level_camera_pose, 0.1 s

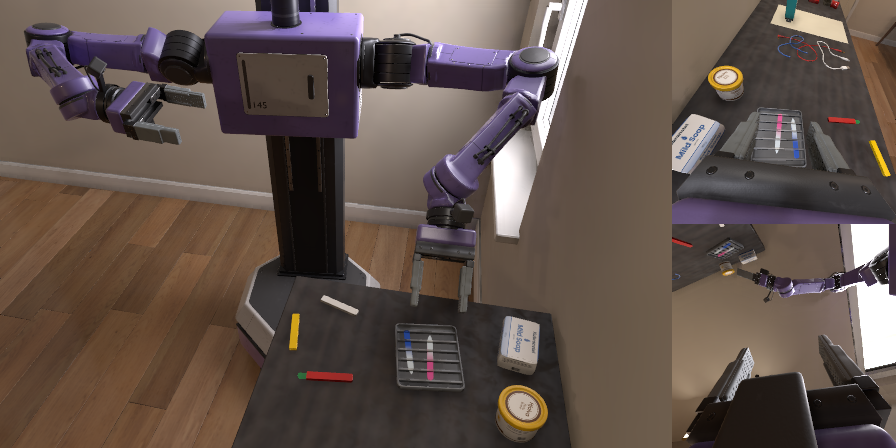R -268 412 781, 97 7 -24, 24 -15 96, 94. L 160 622 535, -15 60 -79, -98 -2 18, 66. Camera 735, -1 65 76, 100 1 0
R433603445597507476524485596094 L540655384485560421402498518066

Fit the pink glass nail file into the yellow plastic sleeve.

L538664381490564424401500514066
